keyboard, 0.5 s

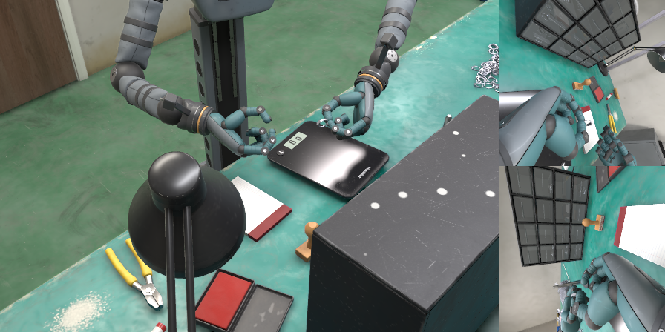R 28 657 861, 95 -30 10, 27 58 -77, 4, tips 17 33 106, 18 61 108, 6 43 74, -10 40 66, -21 39 59. L 125 673 878, -93 8 -35, -36 -37 86, 0, tips 17 -41 105, 20 -53 107, 6 -44 69, -10 -41 62, -22 -39 56. Camera 1581, -2 66 75, 100 3 0

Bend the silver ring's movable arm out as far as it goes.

R> d24 f3 w7 e4 l8 L> a12 r13 s6 i2 q8 j19
